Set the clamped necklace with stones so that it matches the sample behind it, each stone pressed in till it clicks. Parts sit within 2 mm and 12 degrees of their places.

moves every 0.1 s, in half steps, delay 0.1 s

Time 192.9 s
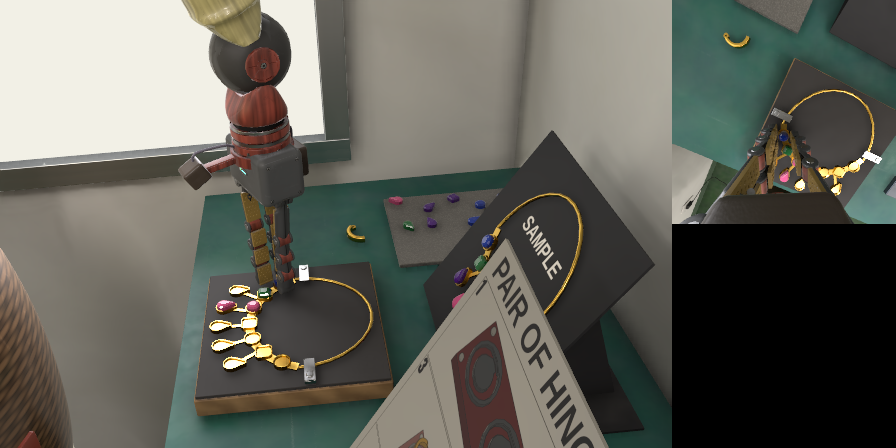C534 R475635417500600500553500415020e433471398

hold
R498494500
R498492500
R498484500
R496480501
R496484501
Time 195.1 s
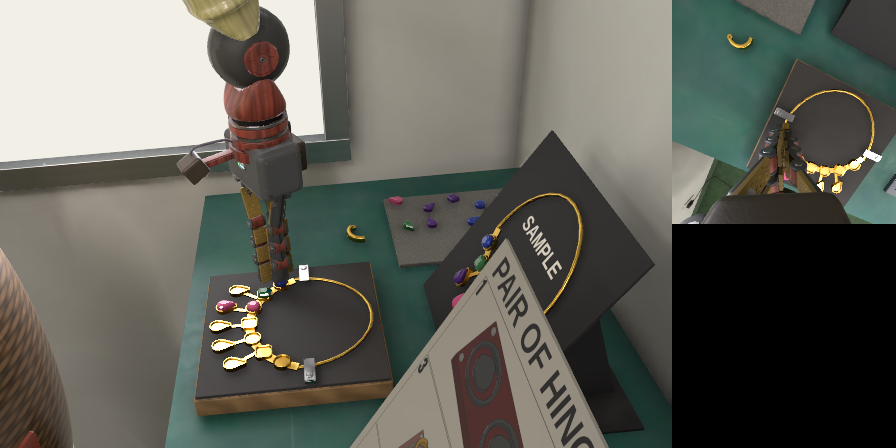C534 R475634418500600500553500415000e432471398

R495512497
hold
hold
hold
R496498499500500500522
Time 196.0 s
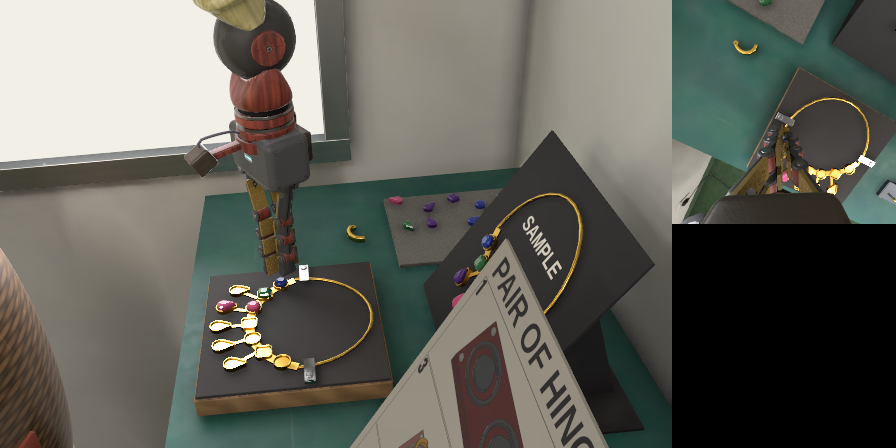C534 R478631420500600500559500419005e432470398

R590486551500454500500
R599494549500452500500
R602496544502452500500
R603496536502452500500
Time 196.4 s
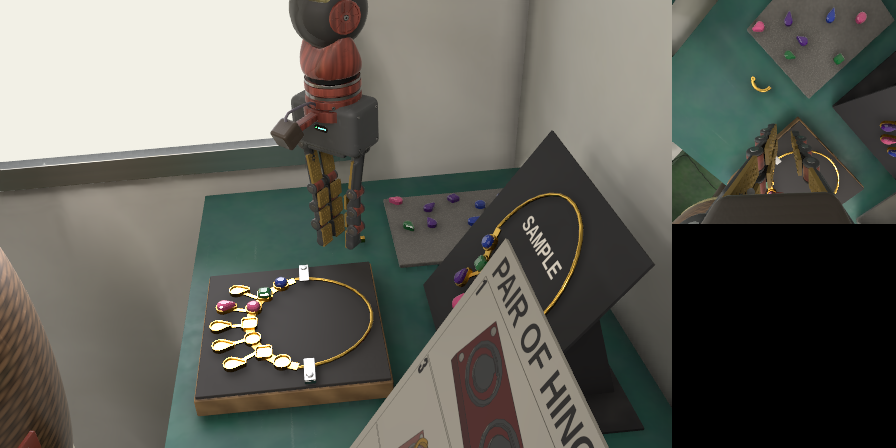C534 R498629430499600499583500444022e439475403

R605496529502452498500
R608496523502452498500
R606500517502452498500
R591506510502460498500
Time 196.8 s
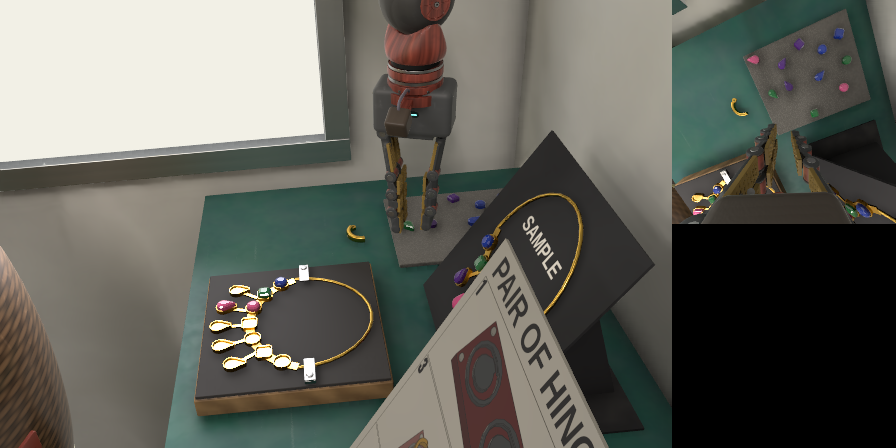C534 R521629437499600500597501477022e450486406

R567512505502468498500
R539514501501478496500
R516514498499488496500
R502506500500494498500
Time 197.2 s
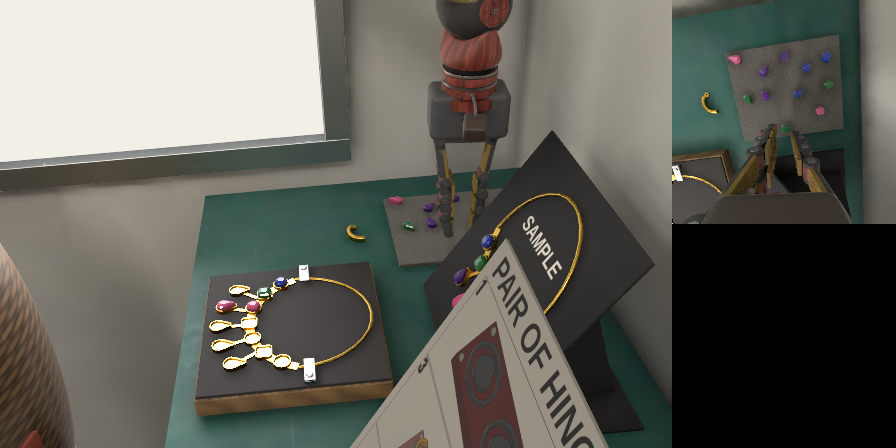C534 R535632438499600500600501498022e458496407

hold
hold
hold
R498514498
R498530498
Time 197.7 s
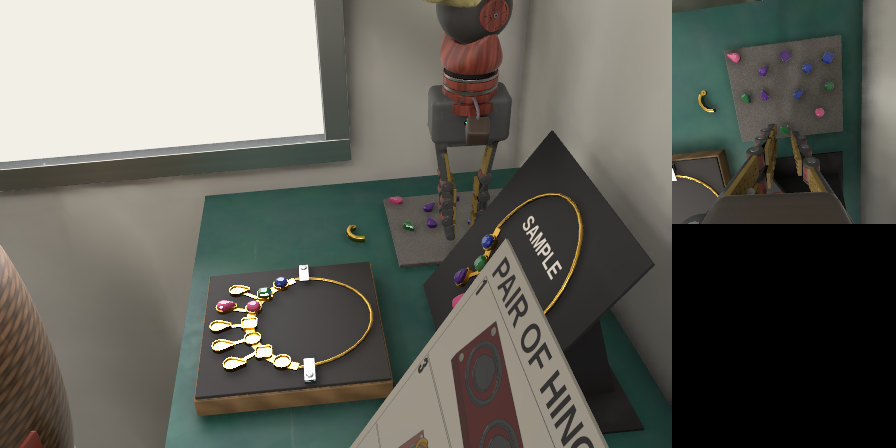C534 R535633438500600500600500500022e459497407

R498536498
R500526498
R498514498
R496506499502500498489
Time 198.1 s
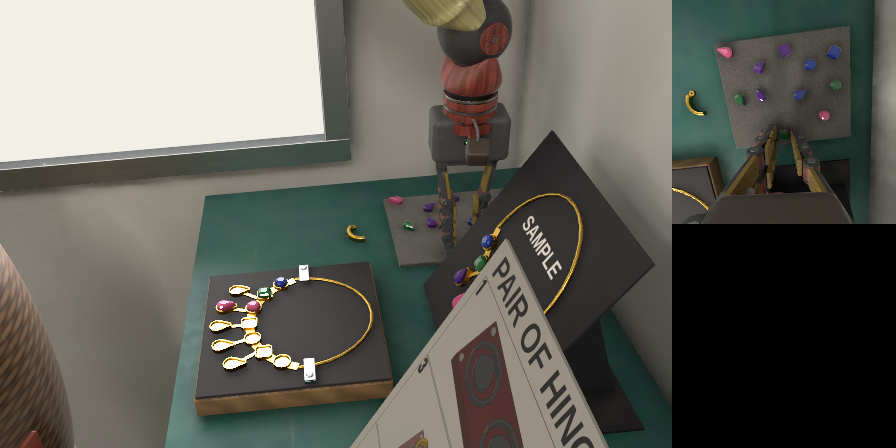C534 R535640438499600499600501500022e461501408

Re513510505
R498496498500500500500
hold
hold
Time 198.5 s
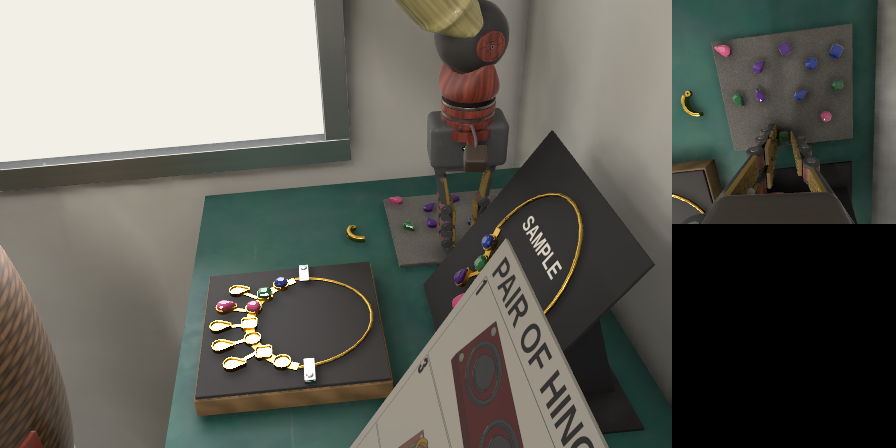C534 R535641438500600500600500500020e462502408

R498496498
hold
R498496498500500500496
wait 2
R498482498
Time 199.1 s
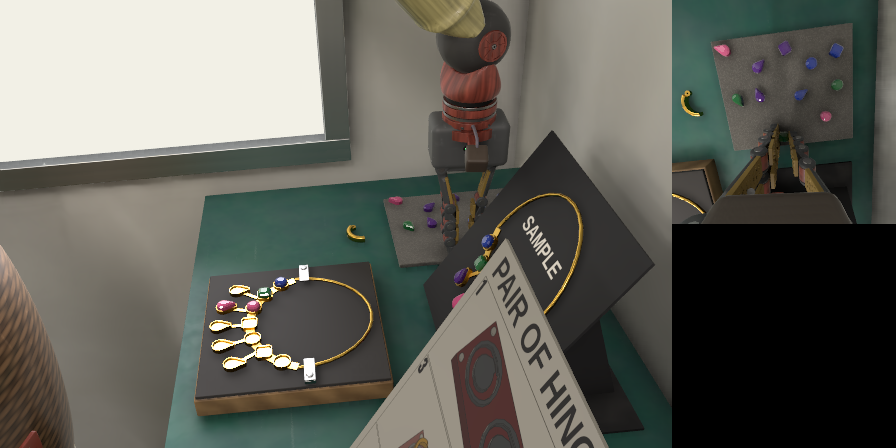C534 R535642438500600500600500500015e462502408

R494464499
R475444498
R450436495500498500500
R418448484
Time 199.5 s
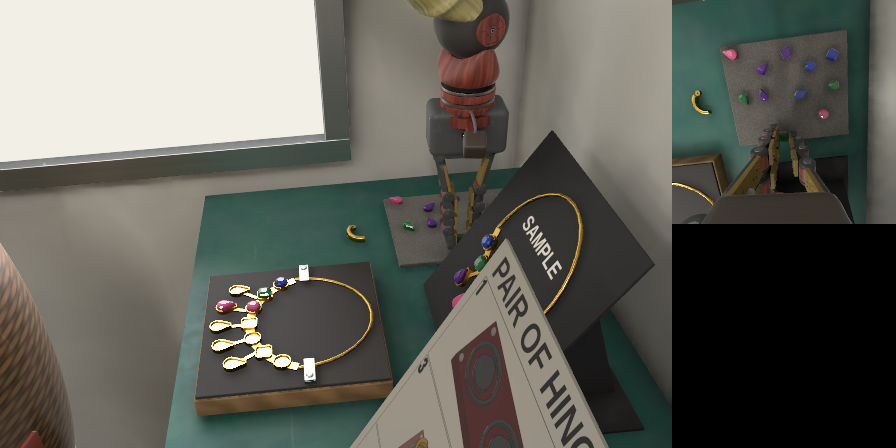C534 R533636438500600500600500500015e459496407

R393468471500498502500
R386486450500496502500
R393494434
R403498418498498502500
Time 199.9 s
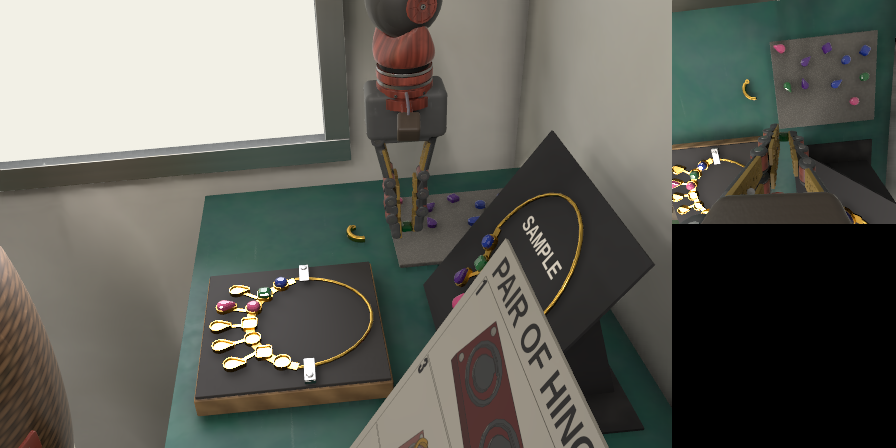C534 R513628432501600500600499502015e447481403

R411498407498496502500
R418498402
R421498399498498500500
R423496399498496500500
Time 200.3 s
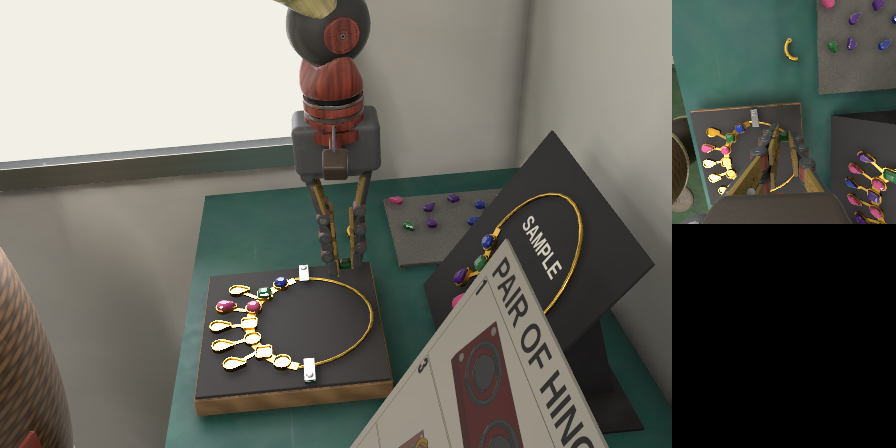C534 R494628413500600501600500504015e438472394

R424496402
R432500417
R443502439498498500500
R461506462
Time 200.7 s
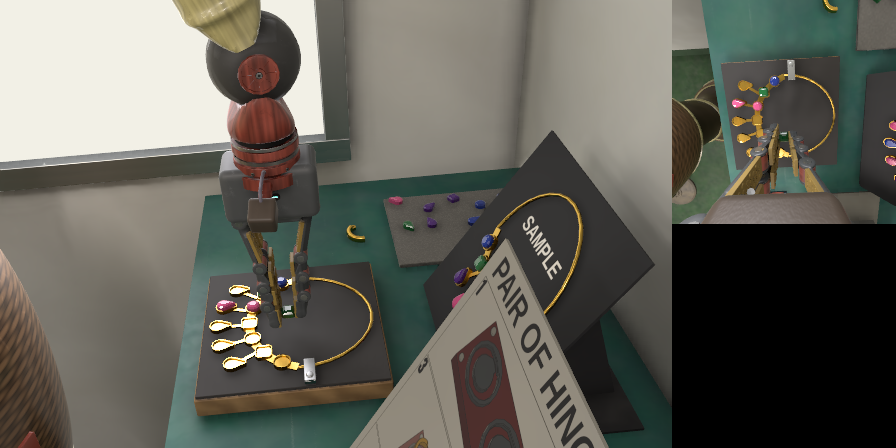C534 R478628393501600501600499506015e431466383

R477506481
R490504490
hold
R498498498
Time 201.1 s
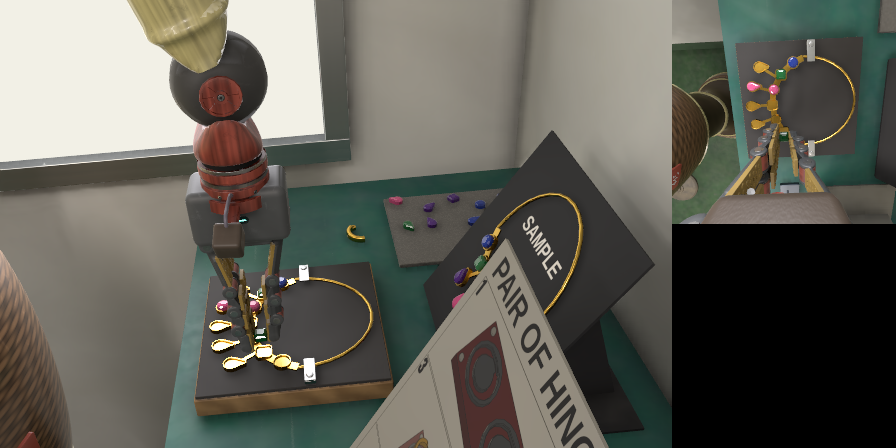C534 R472630388500600500600500507015e430465380

hold
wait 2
R498506498
R500514498
R500516498
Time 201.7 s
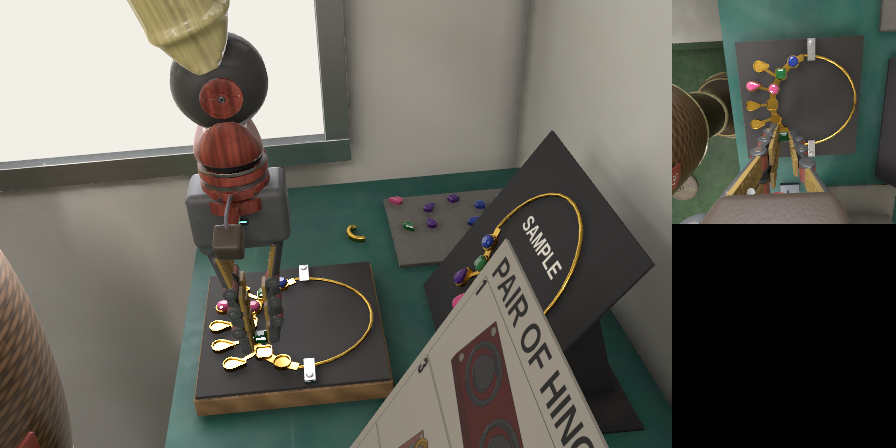C534 R472631388500600500600500507015e430466381

R500510500
R498506498
R498504498
R498502498
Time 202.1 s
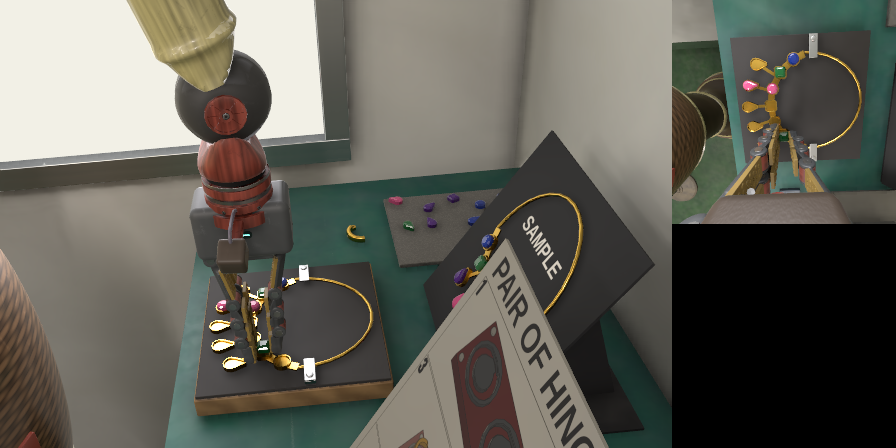C534 R472634388500600500600500507015e433468381

R498502500
hold
hold
R498496498
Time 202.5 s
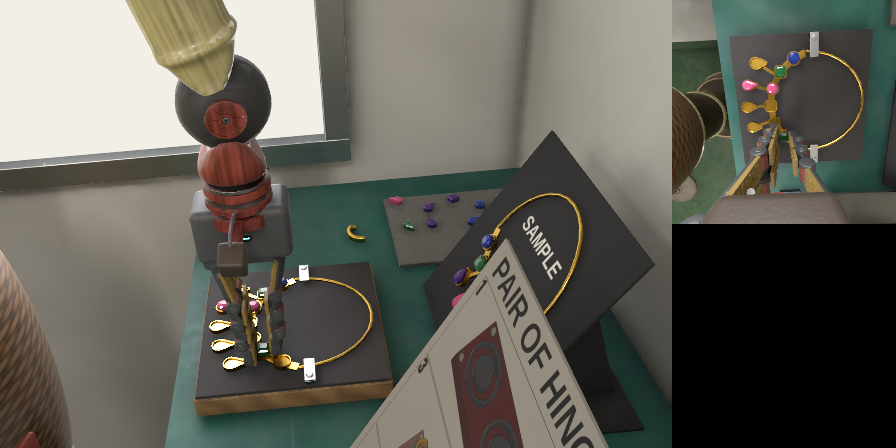C534 R472635387500600500600500507015e434469381

hold
hold
R498498498
R498498498500500500510
R498496498500500500505
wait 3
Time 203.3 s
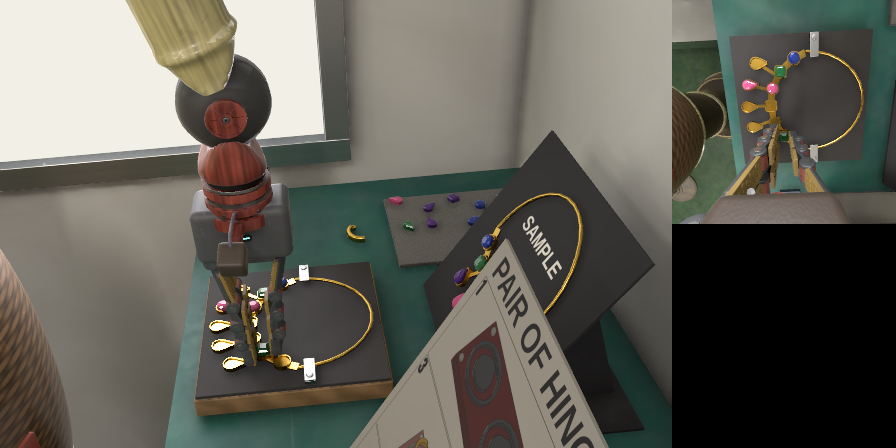C534 R472635387500600500600500507017e434469381

hold
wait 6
R498492498
R496482499
R496478499500500500480
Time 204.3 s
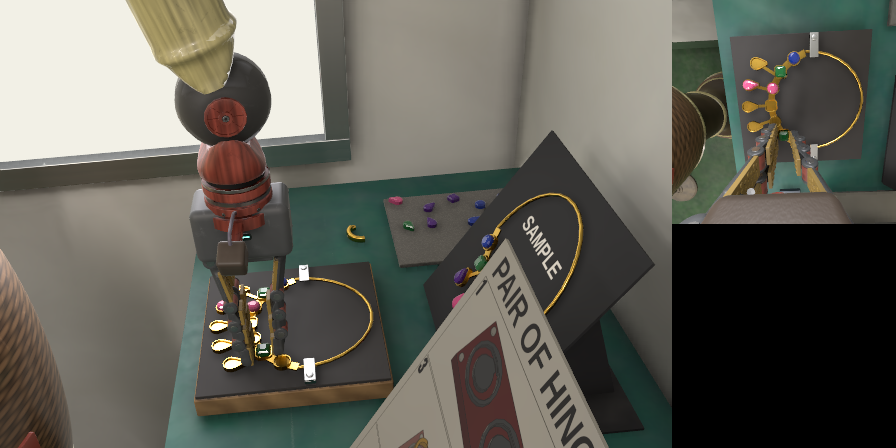C534 R472634387500600500600500507020e433468381

R496486499
hold
hold
hold
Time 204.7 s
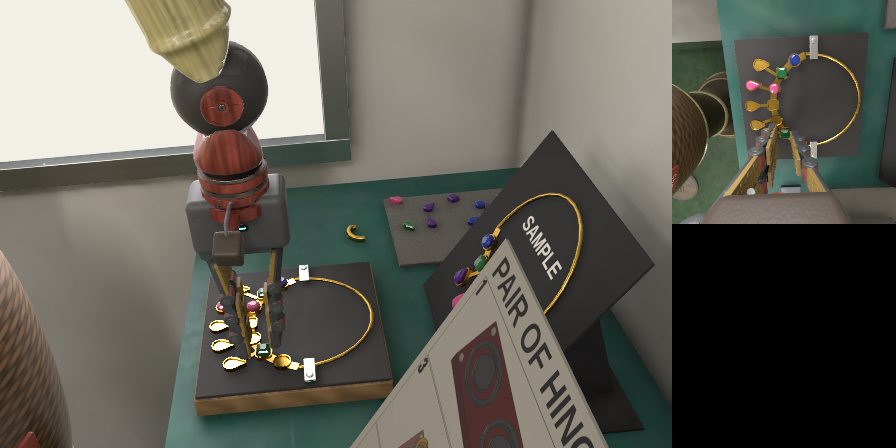C534 R472632387500600500600500507020e431467381

hold
hold
hold
R498498498
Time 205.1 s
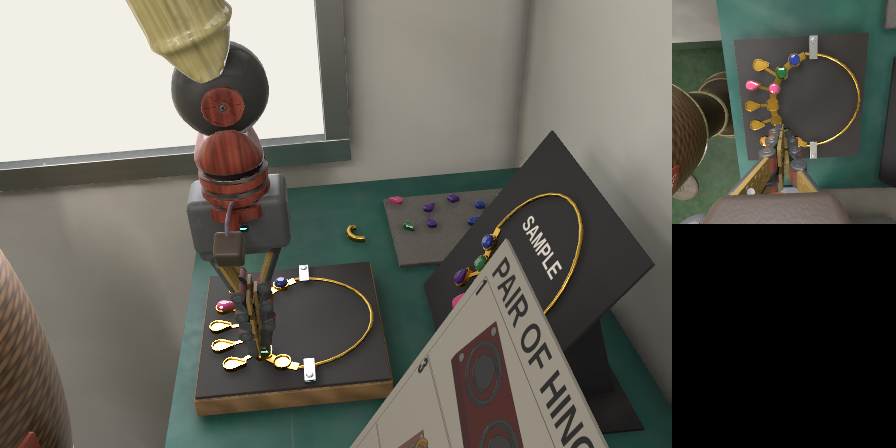C534 R472632387500600500600500507000e431467381

R496504499
R496508499
R496512499
R496510499
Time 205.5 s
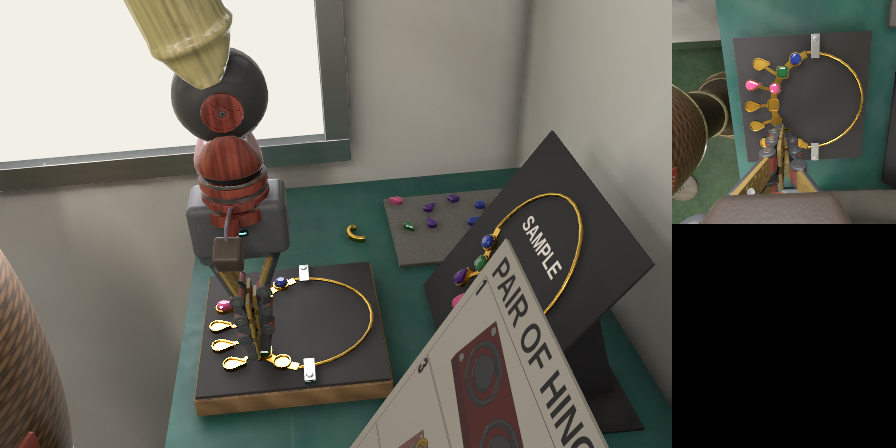C534 R472634387500600500600500507000e432467381

R494512499
R493514497
R495514497
hold
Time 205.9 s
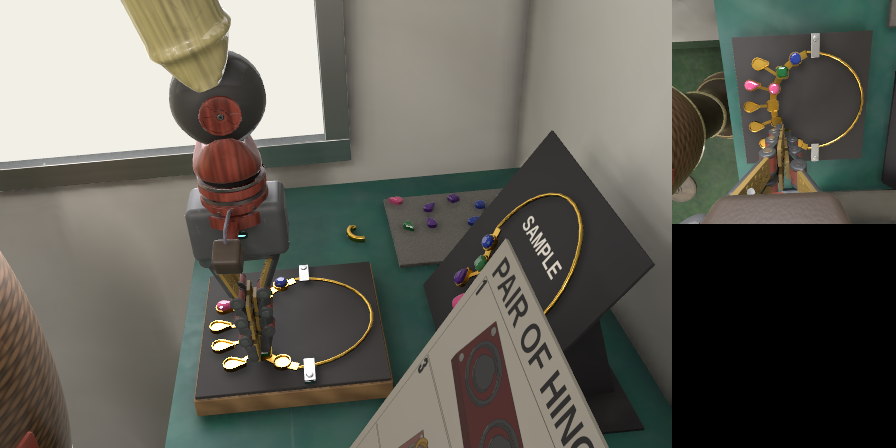C534 R472634388501600500600499507000e433468381

hold
R493498497500500502516
R498484502
R516470525500498500500
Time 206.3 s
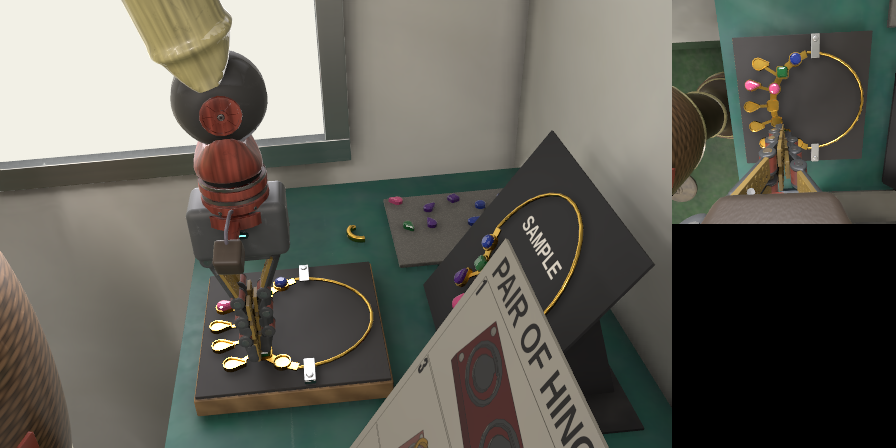C534 R472634387500600500600500507000e433468381

R538464551
R560476574500498500500
R574490590
R582498596500498500500
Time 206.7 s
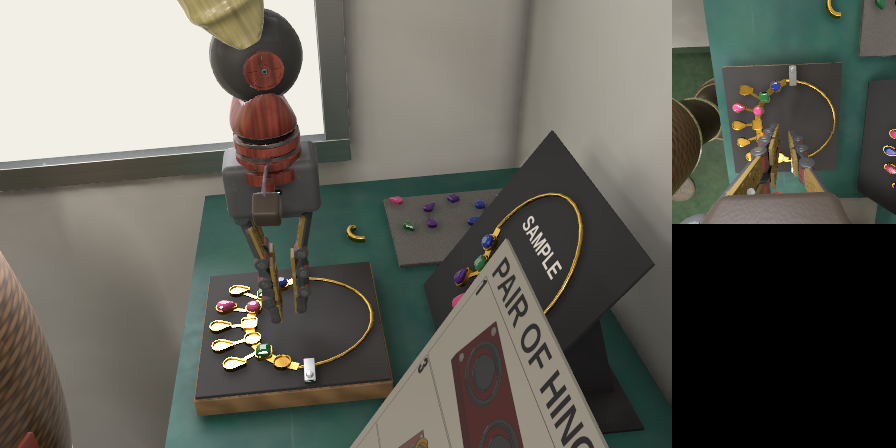C534 R482629400500600500600500508019e432467386

R580498597
R578496597502496500500
R578494597
R579496595
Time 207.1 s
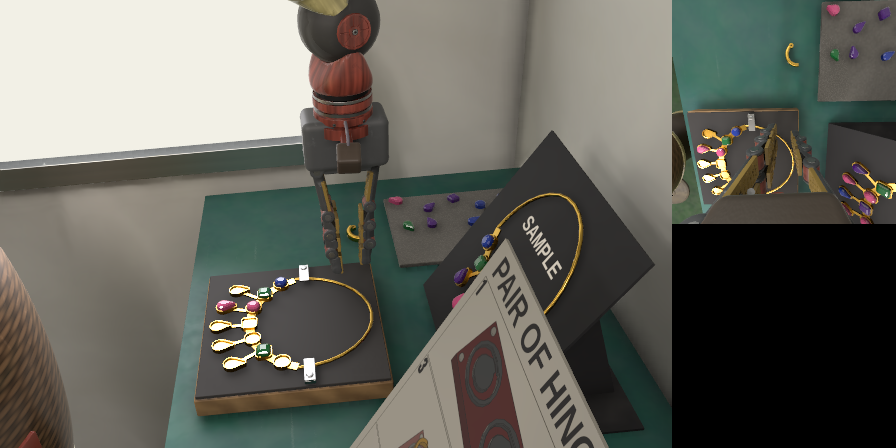C534 R500629421499600499599501510022e440474397

R580496597502498498500
R580498597502496498500
R577500593
R563506578
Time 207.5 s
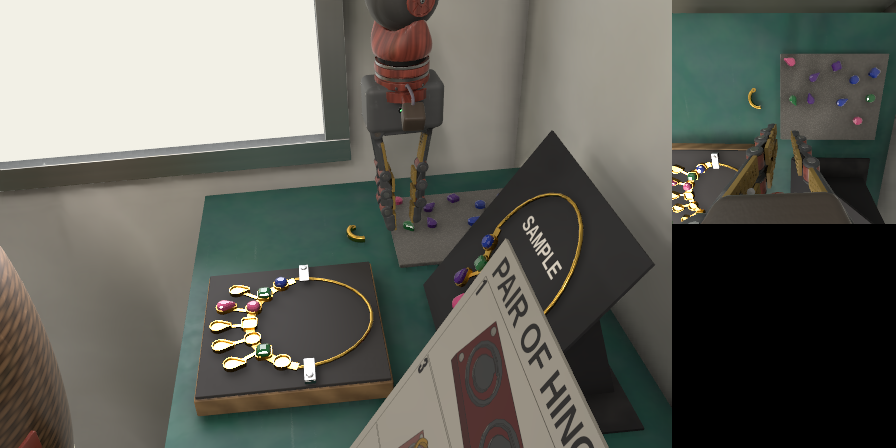C534 R517629442499600499599501512022e448485408

R548510559503498497500
R528514535
R511514514
R502508502
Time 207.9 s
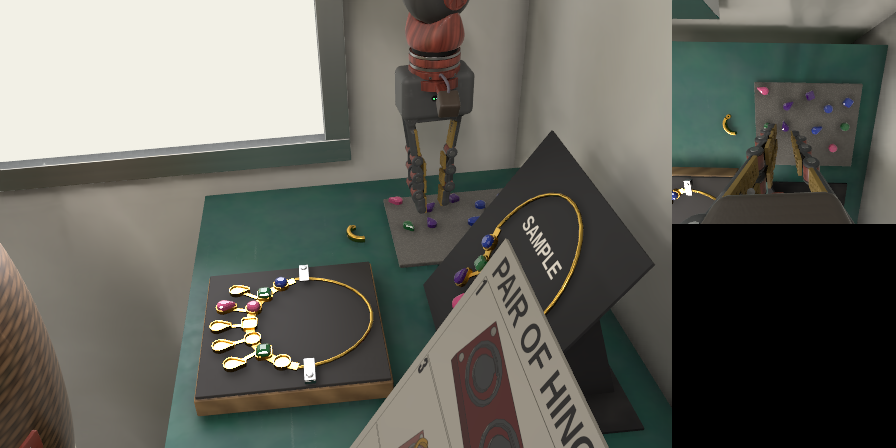C534 R527632454500600499599500513022e454495415

hold
R498496498500500500500
hold
hold
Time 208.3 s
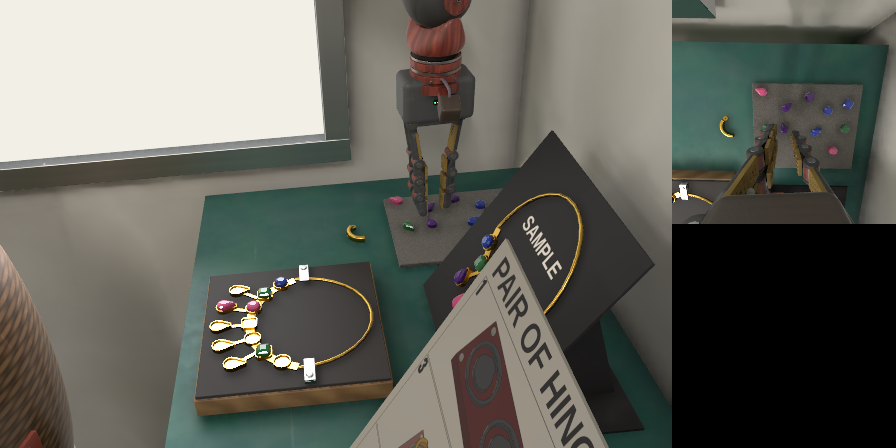C534 R527633454500600500599500513022e455497415

R498512498500494500500
R498528498500488500500
R497534497500490500500
R498526498
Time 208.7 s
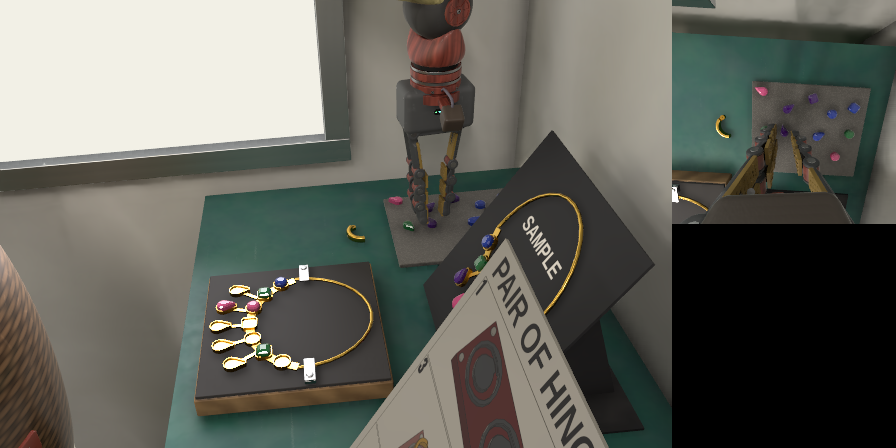C534 R527638454499600499598501518022e456499416

R498514498
R496506499502500498488
hold
R498498498500500500500
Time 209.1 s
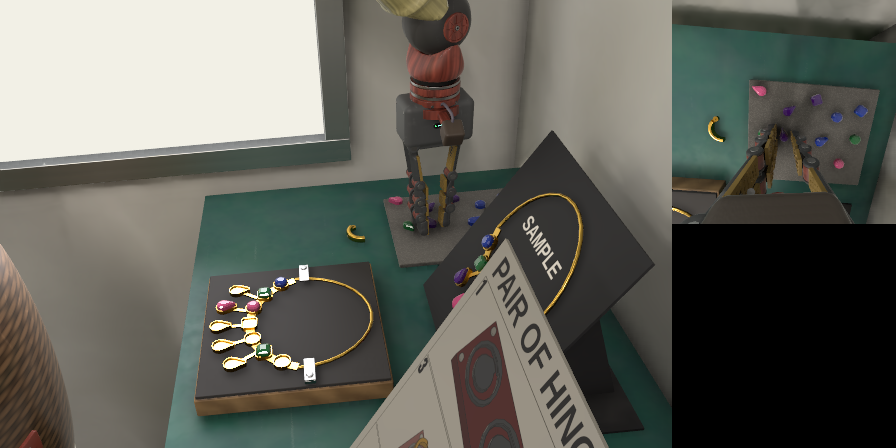C534 R527642454500600500598500519022e457502417

hold
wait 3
R498496498500500500497
hold
hold
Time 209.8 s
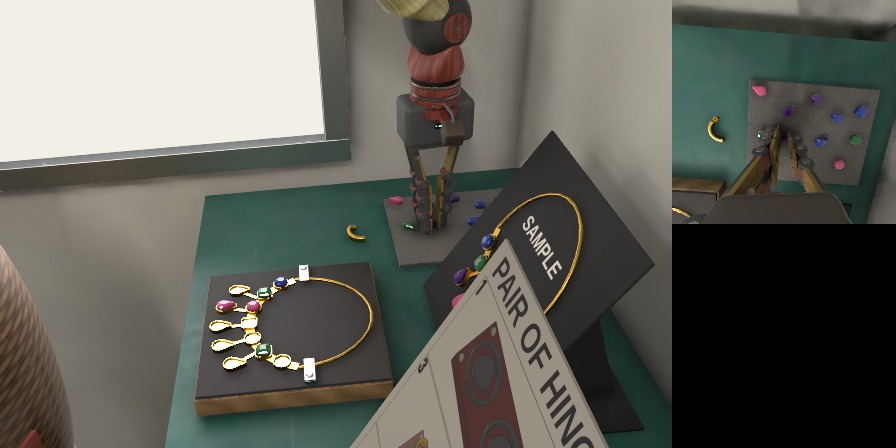C534 R527642454500600500598500519013e457502417

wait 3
R496484499
R495466497500506500500
R484444491500524500500
R467434481500546500500
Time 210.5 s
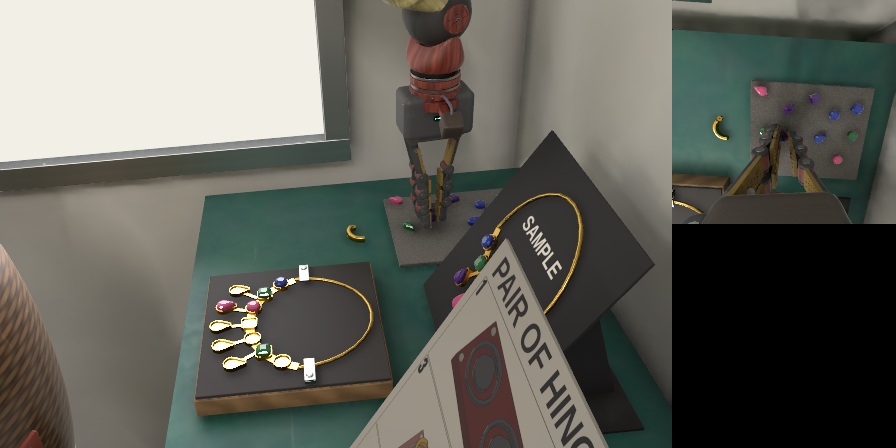C534 R527637454500600500599500515013e456500416

R438448463500562500500
R414468446500572500500
R400486439500576500500
R398492439500576500500
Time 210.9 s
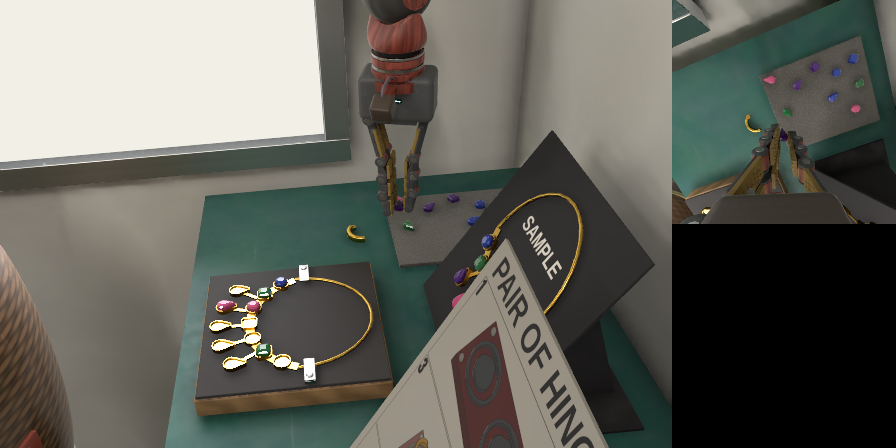C534 R512629445501600500595500468013e447486411

R398496439498576502500
R400498441498576502500
R398498439498576502500
R398496439500576502500
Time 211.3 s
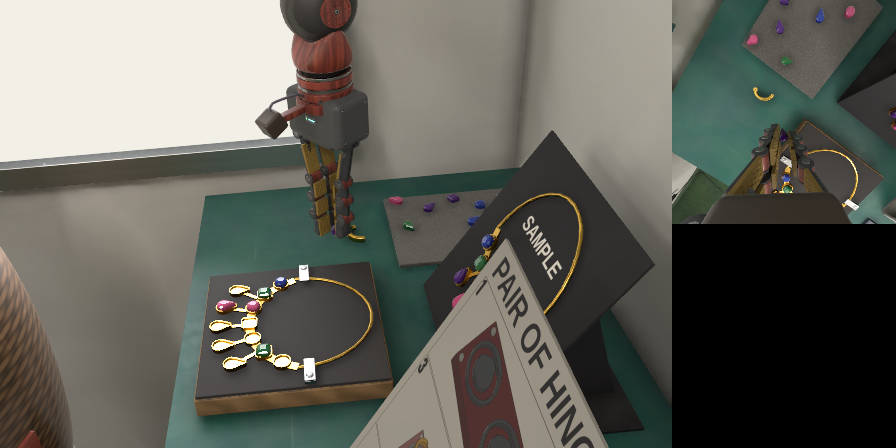C534 R491629432501600500563500422013e437475405

R398496439500576502500
R400498441498574502500
R415500450498564500500
R436502461498550500500
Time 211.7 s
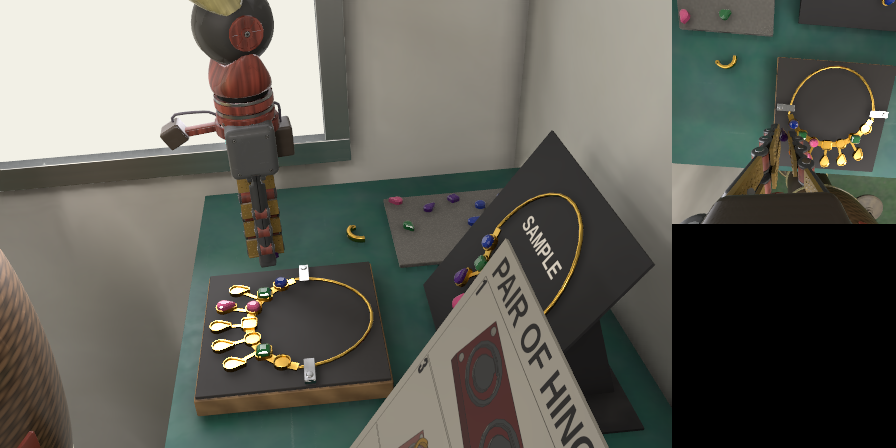C534 R469628420501600500513500401013e426467398

R457506475500534502500
R476508485500520502500
R488504492498510502500
hold
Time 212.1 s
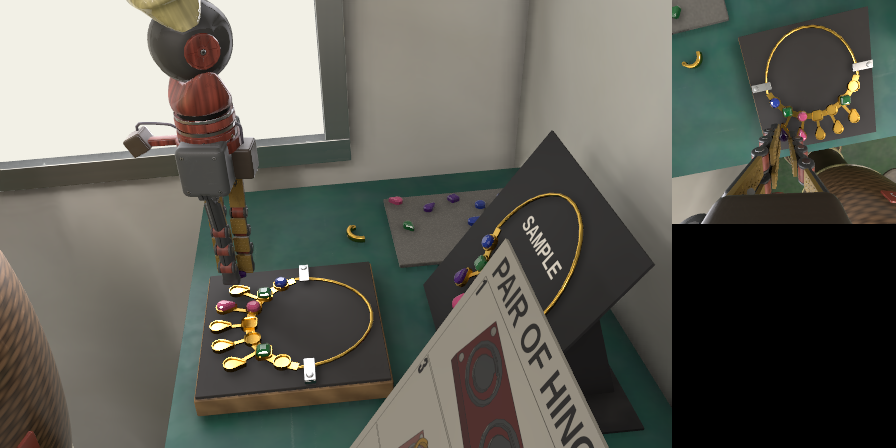C534 R462630415500600500490500401013e423465396

hold
R498504498
R500514498
R500516498
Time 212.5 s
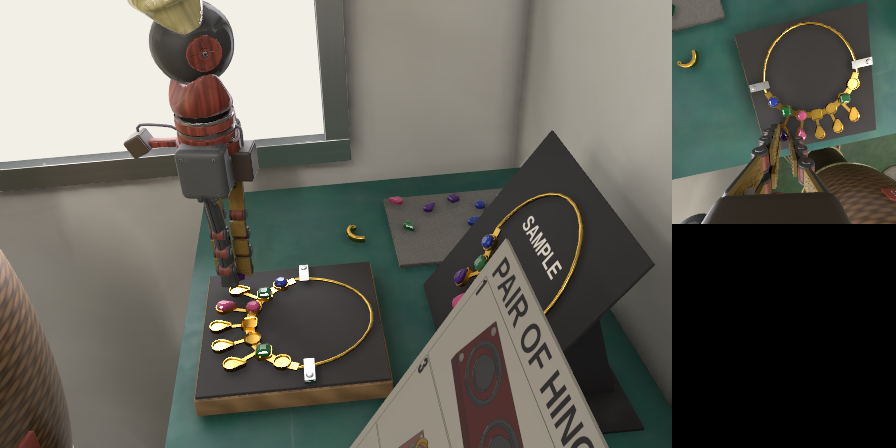C534 R461631415499600500489500401013e424466396

R500510498
R498506498
R496504499
R498504498
